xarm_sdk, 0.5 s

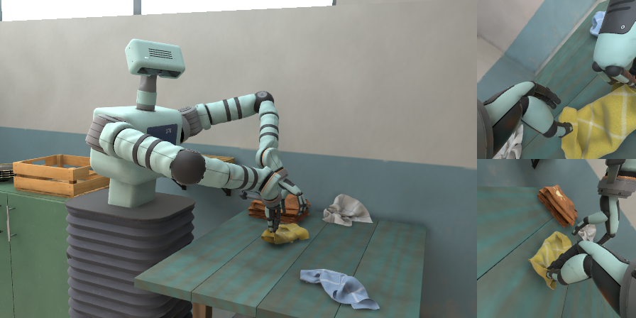R 487 64 867, 0 -1 -100, 6 100 -1, 0, tips 14 35 104, 18 41 105, 4 34 103. L 515 182 899, 0 0 -100, -100 2 0, 40, tips 13 -13 104, 18 -65 105, 3 -66 105. Base. Camera 919 -1264 1324, -38 91 -16, 92 39 3
right.set_servo_cartesian([486.9, 64.2, 867.0, -179.7, 0.1, 176.5])
right.set_gripper_position(0)
right.move_thumb(14.3, 34.8, 104.2)
right.move_index(17.9, 41.0, 105.2)
right.move_middle(3.9, 34.1, 103.2)
left.set_servo_cartesian([514.7, 181.9, 898.7, -180.0, -0.2, -91.1])
left.set_gripper_position(418)
left.move_thumb(12.8, -13.3, 104.3)
left.move_index(17.5, -65.5, 105.3)
left.move_middle(3.3, -65.6, 105.4)
base.move(0.0, 0.0, 0.0)

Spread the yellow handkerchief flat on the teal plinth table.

right.set_servo_cartesian([486.5, 63.1, 877.5, -179.8, 0.2, 174.4])
right.move_thumb(18.9, 70.9, 80.1)
right.move_index(14.8, 15.9, 89.7)
right.move_middle(4.8, 25.2, 96.9)
left.set_servo_cartesian([513.6, 192.9, 905.8, -180.0, -0.2, -91.1])
left.set_gripper_position(419)
left.move_thumb(12.7, -12.9, 104.7)
left.move_index(17.6, -65.9, 105.5)
left.move_middle(3.1, -65.9, 104.8)
